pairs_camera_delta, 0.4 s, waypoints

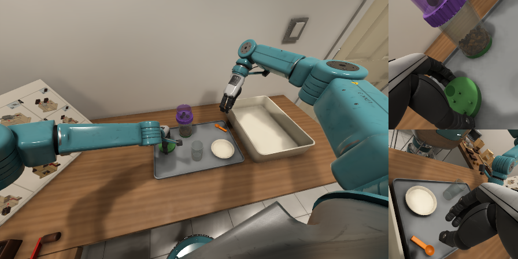R 151 -93 581, -1 69 73, -65 54 -53, 20, tips 15 29 125, 21 64 126, 4 64 126. L -125 68 604, 0 68 73, 8 73 -68, 69, tips 15 -5 124, 21 -89 125, 4 -89 125. Base. Head -24 47. Camera 1332, 0 -68 -73

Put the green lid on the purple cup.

R: position x=+0 y=+0 z=+0 grip=+1 thumb thumb_x=+0 thumb_y=+0 thumb_z=+0 index index_x=+0 index_y=+0 index_z=+0 middle middle_x=+0 middle_y=+1 middle_z=+0 | L: position x=+0 y=-10 z=-10 rotation rx=-0.1 ry=+0.0 rz=+0.0 grip=-15 thumb thumb_x=+2 thumb_y=-30 thumb_z=-3 index index_x=+0 index_y=+21 index_z=-1 middle middle_x=+0 middle_y=+12 middle_z=-1 | base forward=+0 left=+0 turn_left=+0.0
